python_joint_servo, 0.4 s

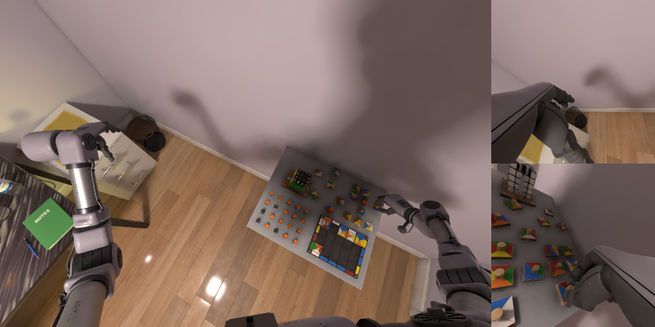R joints -10 50 46 112 -38 -81, 257 -655 40, 0 0 -100, 99 13 0, 6, tips 15 34 124, 21 57 126, 5 54 125, -11 40 66, -27 37 59. L joints 25 25 93 25 -81 1, 593 425 338, 0 0 -100, -100 0 0, 96, tips 15 12 123, 26 -105 124, 5 -106 125, -16 -106 122, -40 -102 103. Torso joints 719. Base. Camera 215 -8 946, 36 -5 -93, -14 -99 0
right.servo_j([-0.174, 0.869, 0.803, 1.955, -0.663, -1.405])
right.gripper.move(0.006)
right.move_thumb(0.015, 0.034, 0.124)
right.move_index(0.021, 0.057, 0.126)
right.move_middle(0.005, 0.054, 0.125)
right.move_ring(-0.011, 0.040, 0.066)
right.move_little(-0.027, 0.037, 0.059)
left.servo_j([0.442, 0.441, 1.615, 0.438, -1.407, 0.019])
left.gripper.move(0.096)
left.move_thumb(0.015, 0.012, 0.123)
left.move_index(0.026, -0.105, 0.124)
left.move_middle(0.005, -0.106, 0.125)
left.move_ring(-0.016, -0.106, 0.122)
left.move_little(-0.040, -0.102, 0.103)
torso.move(0.719)
base.move(0.000, 0.000, 0.000)

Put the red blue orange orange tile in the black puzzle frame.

right.servo_j([-0.472, 0.987, 1.081, 2.148, -0.844, -1.794])
right.gripper.move(0.000)
right.move_thumb(0.016, 0.041, 0.122)
right.move_index(0.021, 0.054, 0.124)
right.move_middle(0.005, 0.051, 0.124)
right.move_ring(-0.011, 0.040, 0.061)
right.move_little(-0.027, 0.038, 0.055)
